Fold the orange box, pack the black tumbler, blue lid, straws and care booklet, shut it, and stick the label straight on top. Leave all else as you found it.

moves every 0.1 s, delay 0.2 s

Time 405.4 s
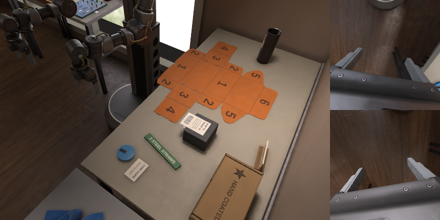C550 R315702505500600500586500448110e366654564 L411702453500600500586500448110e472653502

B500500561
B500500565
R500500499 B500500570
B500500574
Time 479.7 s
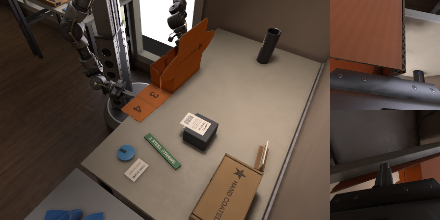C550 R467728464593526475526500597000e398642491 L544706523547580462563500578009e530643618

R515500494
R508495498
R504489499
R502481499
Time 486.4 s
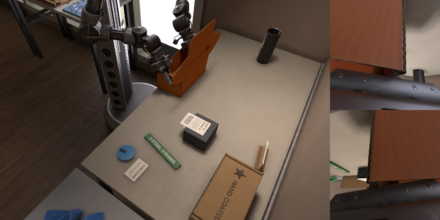C550 R511704466547576455557513581014e414651499 L551706518549579464559500581009e528642612

R503504497510502497490
R502502498507501498500
hold
R500501499500500499503
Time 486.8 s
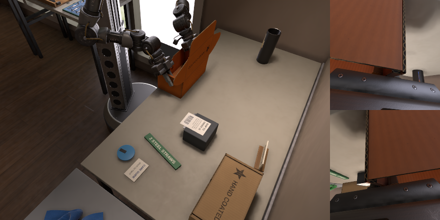C550 R513705465549578461559503580012e412650494 L551706517549580465558500581009e528642612

R501501498500501500500
hold
hold
hold
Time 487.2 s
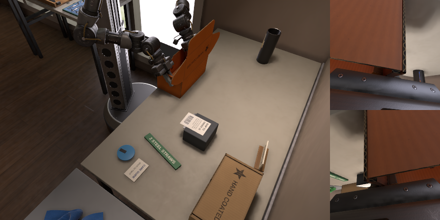C550 R513705465549579464559500580013e411649491 L551706517548580464559500580009e528642612

R501500500500500500500 L501500500500500500500
hold
hold
R500500500
hold
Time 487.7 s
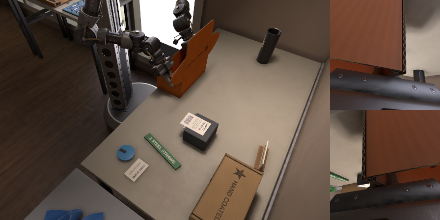C550 R513705465549579464560500580013e411649491 L551706517548580464559500580009e528642612

R499502500
R500506500500499500500
R500509500
R500510500499499499500
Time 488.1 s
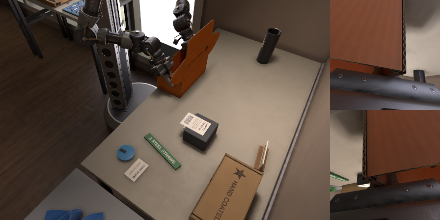C550 R513705465549579464560500580013e411649491 L551706517548580464560500580009e528642612

hold
hold
hold
hold
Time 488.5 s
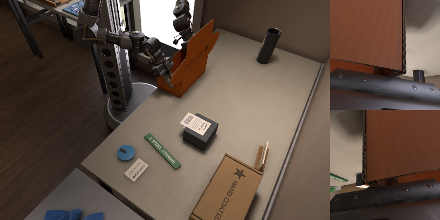C550 R513706465549579464559500581013e412649491 L551706518548580465559500581009e528642612

L500500499
R500508498
R505505490499499498500 L505500491
R512500479499499499500 L512499479500500500500
R519499468 L518499470500499500500
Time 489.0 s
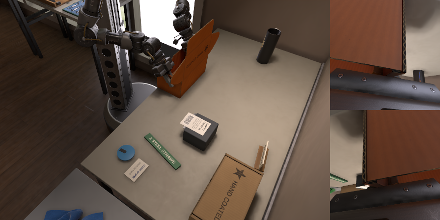C550 R513706465549580465559500581013e412649490 L551706518548580465559500581009e528642612

R522500465499499499500 L520499467
R521501467 L519500469499498500500
R520502469500499499500 L518500472
R514502478500499499500 L512500480
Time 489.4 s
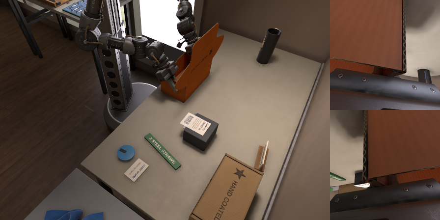C550 R519706455549580465558500581013e416650482 L557706508548580465559500581009e527640602

R507502488 L506500489500499499500
hold
hold
hold
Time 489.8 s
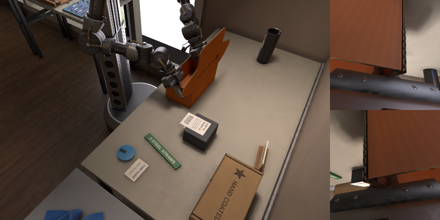C550 R524706446550580466557500582013e421650476 L562706499549580465558500582009e525637591

hold
R498497501499500499521 L499495502500500499525
R496492502 L497491503499500499500
R495488503 L495487504
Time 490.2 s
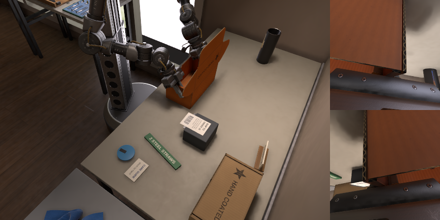C550 R525706446550580466557499582013e421650476 L562706499549580466558500582009e525637591

R493484505499499498500 L494486506498501498500
R485474510497495495500 L489477509497504496500e514501523
R478463513495490492540 L483468513495508494526
R476461512495488491540 L480461520494511492500
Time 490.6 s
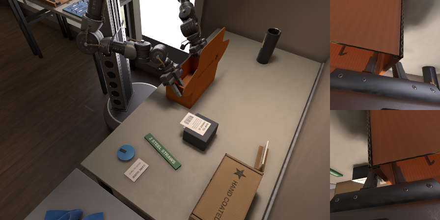C550 R523702447551579465557500582034e418649476 L560701501550579464558500581034e526638595

R479465506496489492540 L481461528493511492500
R486476489498493495540e476469466 L491468538495503494500
R491486471499496498533e488466452 L503477547497494496500
R492494454501498500500e495462444 L511482551498488496500
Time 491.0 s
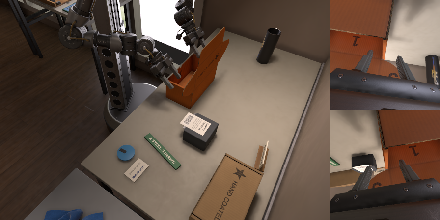C550 R514688451563571469545499589077e402639472 L553687508552571452568500573060e536636611

R489500445502499501500e498460446 L513484552498487496500
R487503442502498502500 L513484554498487497500
R487505442502498503500 L513485556498487497500
R490507444502498504500 L513485556498487497500
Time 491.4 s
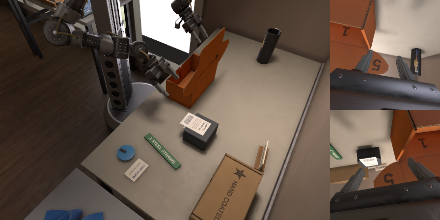C550 R510684436566570472541498591110e399625452 L555679527561566456559500581060e549626621

R495508443502497505500 L514485552499487497500e531438483
R504509443502497507500 L510490534500491498500e516463493
R514507444503497508500 L505496515
R526505453503496510500
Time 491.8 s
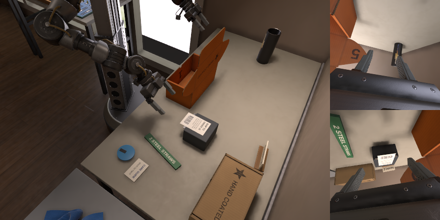C550 R506687413563574476538498592110e403612437 L560673549570562465545501589060e564602617

R536501461503496511500
R541497471502496511500
R542495480502496511500
R542494486502496511500e565512495
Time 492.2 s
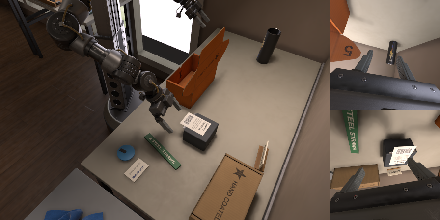C550 R515689393555582483533498594110e422607423 L561671553572562467541500591060e565599617

R543493490502496512500e571518504
R542493495503496511500e572514508
R529494499502497507500e549505505
hold
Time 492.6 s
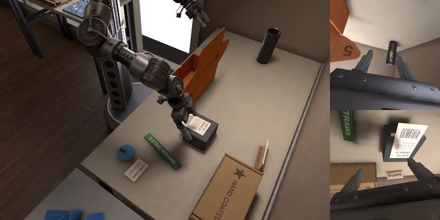C550 R531687386542590488528500596110e448611420 L561671553572562467541500591060e565599617

hold
hold
hold
hold
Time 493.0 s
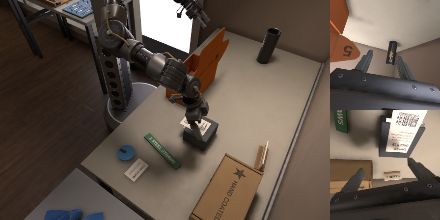C550 R539686386536593491526500597110e460613422 L562672553572562467541500591060e565599617

R502500500
R502499501 L501500501
L500500501
hold
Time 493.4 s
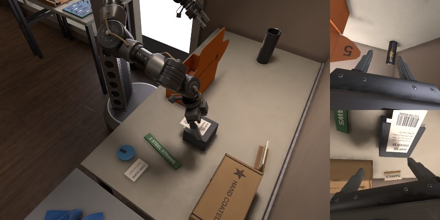C550 R538686385537593491526500597110e460613422 L562672553572562467541500591060e565599617

hold
hold
R500500500
B501500495
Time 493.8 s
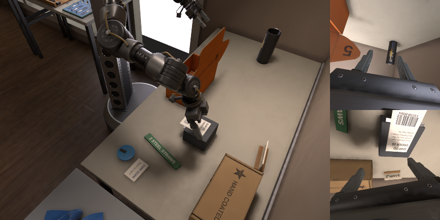C550 R539686386537592491526500597110e460613422 L562672553572562467541500591060e565599617

B504500483
R499500499 B507500465
R499501498 B510500448
R498501498 L500500497 B513499436
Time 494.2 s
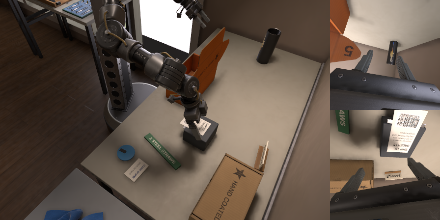C550 R536686384537592490527500596110e458613421 L562672551571562466543500590060e567599615

B515499430
B516499428
R500500500 B514499431
B513499439
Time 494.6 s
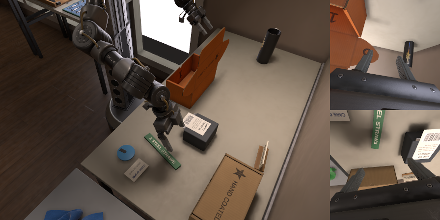C550 R508686370534593484543500590110e437612420 L562672530565562455557500582060e577599593

R500499501 B510499452
R501499501 B507500468
R502499501 B503500485
R503499502 L501500503
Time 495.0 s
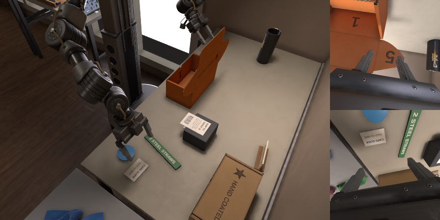C550 R477686361531592478558500581110e416612423 L558672509556562444571500570060e585599569

hold
hold
hold
hold
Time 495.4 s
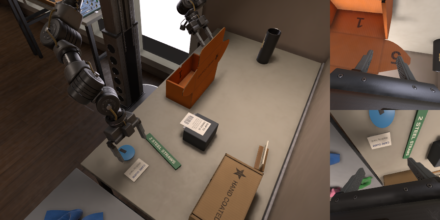C550 R473686360531592477560500580110e414613423 L558672507554562443573500569060e585599565

hold
R500504500e500505500 L500504501e500505500
R500512501e500512500 L500512501e500512500
R501520501e500520500 L500520501e500520500
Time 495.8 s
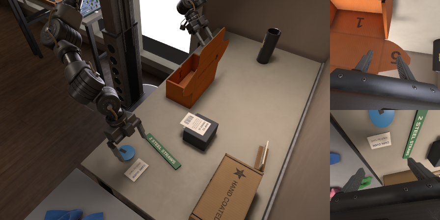C550 R473686360531593477560500580110e414613423 L558672507554562443573500569060e585599565

R500522500e500522500 L501522499e500522500
R500519499e500520500 L500519499e500519500
R500511500e499512500 L500511500e500511500
R500503501
